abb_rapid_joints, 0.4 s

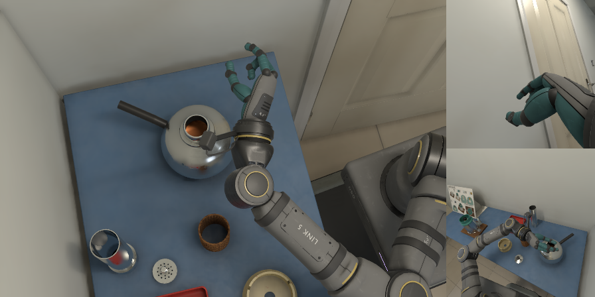R joints -51 86 -112 109 -4 55 126, 353 -262 324, 9 -96 -26, -84 -21 50, 18, tips 13 18 105, 13 61 105, 5 37 62. Torso joints 471. Base. Camera 533 148 1225, -10 -29 -95, -93 35 -1
MoveAbsJ [-50.9,86.2,-111.7,109.3,-4.1,55.3,126.3], vmax, fine, tool0;
g_MoveTo 18.2;
Set_thumb [12.8,17.8,104.6];
Set_index [13.3,60.6,105.3];
Set_middle [5.3,36.7,62.4];
Set_torso [471.3];
Set_base [0.0,0.0,0.0];

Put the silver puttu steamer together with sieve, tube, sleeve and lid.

MoveAbsJ [-62.1,77.7,-108.2,112.3,-1.9,47.8,116.6], vmax, fine, tool0;
g_MoveTo 3.7;
Set_thumb [13.4,25.3,103.1];
Set_index [13.8,53.3,103.8];
Set_middle [5.3,36.7,62.3];
Set_base [0.0,0.1,0.0];
